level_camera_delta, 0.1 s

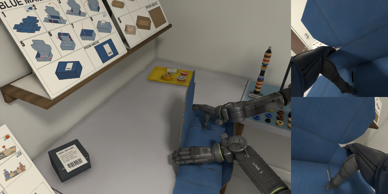R 244 712 911, -43 88 19, -56 -43 71, 81, tips 12 -16 100, 18 95 101, 3 96 102, -10 97 98, -24 93 82. L 160 706 647, -45 87 20, 89 45 5, 81, tips 13 19 99, 18 -101 96, 4 -98 101, -10 -98 97, -22 -94 81. Base. Camera 1507, 0 54 84, 100 0 0

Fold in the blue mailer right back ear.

R499510498501500501500t501496498i500500500r500498501l501501498 L499501501500500500500t500500500i501500499m500500500r500500500l498498498 B500500500
